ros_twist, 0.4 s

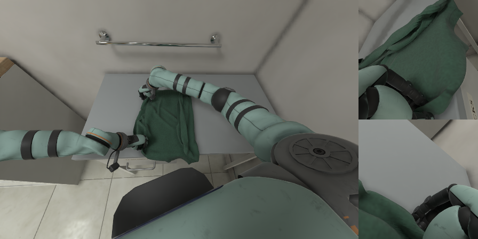R 601 -48 204, -4 -4 -100, 69 72 -5, 24, tips 14 16 105, 18 55 106, 4 50 105. L 340 38 204, 0 0 -100, -22 98 0, 2, tips 13 -30 104, 17 -45 105, 3 -45 105. Base. Head -22 52. Camera 130 -28 733, 46 -23 -86, -37 -93 5

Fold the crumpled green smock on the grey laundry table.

right_twist: {linear: {x: -0.001, y: -0.005, z: 0.000}, angular: {x: 0.00, y: 0.00, z: 0.00}}
right_gripper: {position: 0.009}
right_thumb: {thumb_x: 0.001, thumb_y: 0.005, thumb_z: 0.001}
right_index: {index_x: 0.000, index_y: -0.020, index_z: -0.002}
right_middle: {middle_x: 0.000, middle_y: -0.015, middle_z: 0.000}
left_twist: {linear: {x: 0.001, y: -0.002, z: -0.001}, angular: {x: 0.00, y: 0.00, z: 0.00}}
left_gripper: {position: 0.000}
left_thumb: {thumb_x: 0.000, thumb_y: 0.004, thumb_z: 0.000}
left_index: {index_x: 0.000, index_y: 0.001, index_z: -0.001}
left_middle: {middle_x: 0.000, middle_y: 0.010, middle_z: 0.001}
cmd_vel: {linear: {x: 0.000, y: 0.000}, angular: {z: 0.000}}
head: {pan: 0.00, tilt: 0.00}
